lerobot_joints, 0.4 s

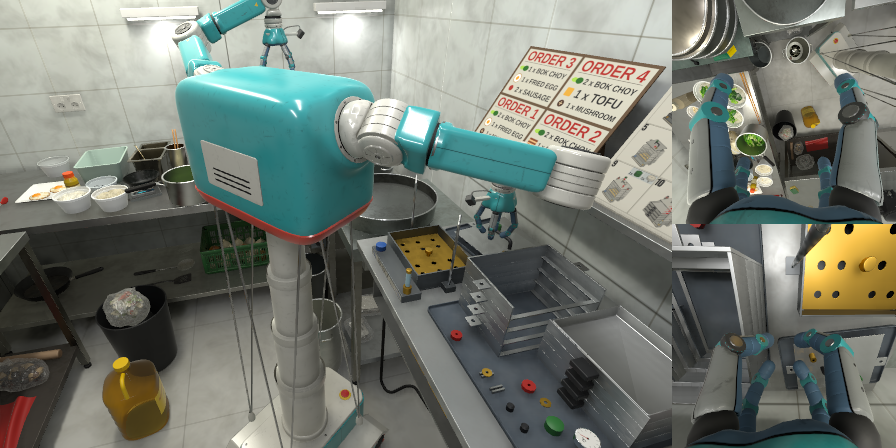R joints 36 77 -51 111 77 -78 31, 379 -408 196, -1 0 -100, 99 16 -1, 35, tips 0 -24 123, 24 0 123, 0 24 123, -24 0 123. L joints 85 88 -54 99 -70 112 -54, 396 415 536, 0 0 -100, 0 -100 0, 126, tips 0 73 123, 73 0 123, 0 -73 123, -73 0 123. Torso joints 658. Base. Camera -541 -649 746, 65 56 -52, 65 -76 -2
{"right_j1.pos": 35.6, "right_j2.pos": 77.0, "right_j3.pos": -50.9, "right_j4.pos": 110.7, "right_j5.pos": 76.7, "right_j6.pos": -77.8, "right_j7.pos": 31.5, "right_grip.pos": 27, "right_thumb_x.pos": 0.0, "right_thumb_y.pos": -23.9, "right_thumb_z.pos": 123.0, "right_index_x.pos": 23.8, "right_index_y.pos": 0.0, "right_index_z.pos": 123.0, "right_middle_x.pos": 0.0, "right_middle_y.pos": 24.2, "right_middle_z.pos": 123.1, "right_ring_x.pos": -23.9, "right_ring_y.pos": 0.0, "right_ring_z.pos": 122.9, "left_j1.pos": 84.8, "left_j2.pos": 87.9, "left_j3.pos": -53.8, "left_j4.pos": 99.3, "left_j5.pos": -70.3, "left_j6.pos": 111.7, "left_j7.pos": -53.8, "left_grip.pos": 100, "left_thumb_x.pos": 0.0, "left_thumb_y.pos": 72.7, "left_thumb_z.pos": 123.1, "left_index_x.pos": 72.8, "left_index_y.pos": 0.0, "left_index_z.pos": 123.1, "left_middle_x.pos": 0.0, "left_middle_y.pos": -72.8, "left_middle_z.pos": 123.1, "left_ring_x.pos": -72.8, "left_ring_y.pos": 0.0, "left_ring_z.pos": 123.1, "t1.pos": 658.5, "forward.pos": 0.0, "left.pos": 0.0, "turn_left.pos": 0.0}

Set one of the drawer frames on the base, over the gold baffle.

{"right_j1.pos": 30.4, "right_j2.pos": 83.8, "right_j3.pos": -49.2, "right_j4.pos": 108.6, "right_j5.pos": 79.9, "right_j6.pos": -72.2, "right_j7.pos": 23.8, "right_grip.pos": 28, "right_thumb_x.pos": 0.0, "right_thumb_y.pos": -23.5, "right_thumb_z.pos": 122.9, "right_index_x.pos": 24.0, "right_index_y.pos": 0.0, "right_index_z.pos": 123.0, "right_middle_x.pos": 0.0, "right_middle_y.pos": 23.8, "right_middle_z.pos": 123.2, "right_ring_x.pos": -24.3, "right_ring_y.pos": 0.0, "right_ring_z.pos": 122.7, "left_j1.pos": 84.8, "left_j2.pos": 87.9, "left_j3.pos": -53.8, "left_j4.pos": 99.3, "left_j5.pos": -70.3, "left_j6.pos": 111.7, "left_j7.pos": -53.8, "left_grip.pos": 100, "left_thumb_x.pos": 0.0, "left_thumb_y.pos": 72.7, "left_thumb_z.pos": 123.1, "left_index_x.pos": 72.8, "left_index_y.pos": 0.0, "left_index_z.pos": 123.1, "left_middle_x.pos": 0.0, "left_middle_y.pos": -72.8, "left_middle_z.pos": 123.1, "left_ring_x.pos": -72.8, "left_ring_y.pos": 0.0, "left_ring_z.pos": 123.1, "t1.pos": 658.5, "forward.pos": 0.0, "left.pos": 0.0, "turn_left.pos": 0.0}
